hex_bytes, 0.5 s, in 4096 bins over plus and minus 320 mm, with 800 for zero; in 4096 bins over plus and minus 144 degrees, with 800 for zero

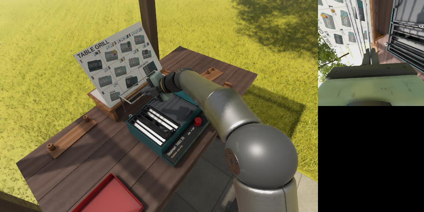R -98 510 538, -73 58 36, 45 80 -40, 4. Base. Camera 775, -5 75 66, 100 7 0

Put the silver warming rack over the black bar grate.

8718BA859800800800FFD800800800
